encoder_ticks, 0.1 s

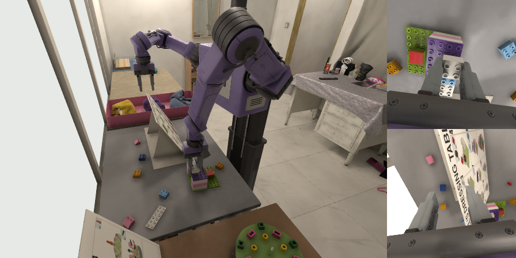R joints 130 69 65 130 -36 -111 19, 380 -241 343, 0 0 -100, -97 26 0, 47. L joints 129 15 23 133 -82 -32 -3, 325 158 114, 0 1 -100, 97 -26 0, 30. Torso joints 828. Base. Camera 615 673 667, -41 -75 -53, -88 48 0
3523,2835,2788,3522,1640,783,2259,47,3519,2221,2311,3566,1117,1686,2017,30,828,0,0,2048

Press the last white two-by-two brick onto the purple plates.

3522,2835,2788,3522,1640,783,2259,47,3487,2201,2303,3548,1067,1702,2056,21,828,0,0,2048
